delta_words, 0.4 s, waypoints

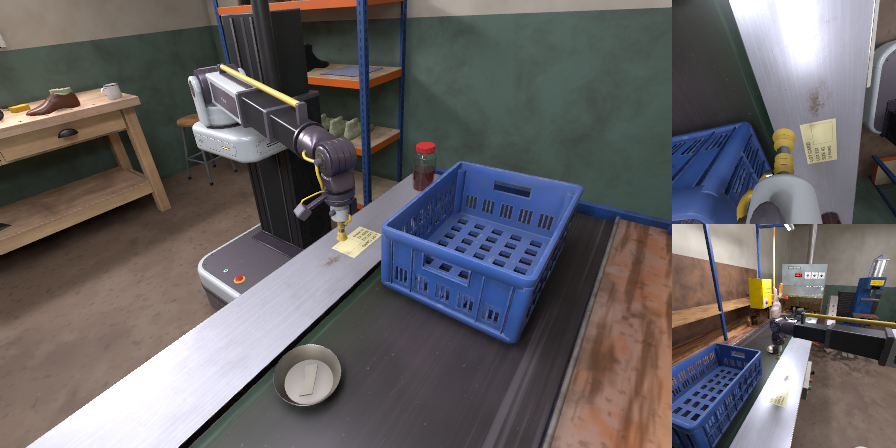R -20 455 648, 0 100 0, -77 0 64, 40. Camera 562, -4 54 84, 100 7 0

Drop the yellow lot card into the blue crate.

R right 26 down 11 away 98 tipaway 0
